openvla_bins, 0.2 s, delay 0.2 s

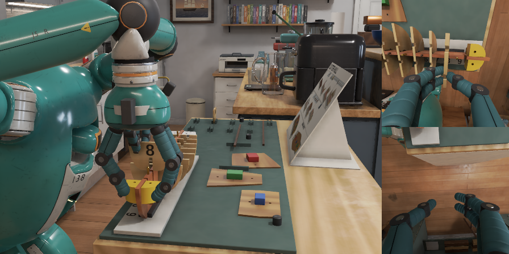R -71 85 592, 2 97 23, 99 2 -16, 34, tips 0 -26 145, 12 25 146, -12 25 147. L -109 35 856, 3 95 31, -17 31 -94, 0, tips 0 9 145, 12 -8 146, -12 -8 146. Base. Camera 384, 0 -97 -23

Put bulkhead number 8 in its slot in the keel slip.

128 128 128 128 128 128 69 128 128 128 128 128 128 128 128 128 128 136 130 128 128 128 0 128 128 128 128 128 128 128 128 128 128 128 128
